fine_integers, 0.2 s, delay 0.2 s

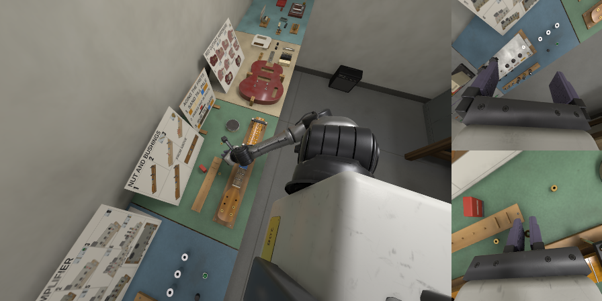R 308 -376 74, 59 -16 -79, -26 -97 1, 13. L 293 375 534, 25 -16 -95, -74 -67 -8, 94. Base. Head -69 66. Camera 182 -56 889, 15 -39 -91, -93 -36 0
30791,-37642,7436,28657,-3687,9823,1294,29336,37545,53412,27901,-12546,4687,9400,0,0,0,-11989,11436

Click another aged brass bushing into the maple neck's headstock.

27775,-28753,10062,28658,-3690,9832,0,29333,37591,53441,27906,-12546,4687,9400,1,19,2,-11973,11435
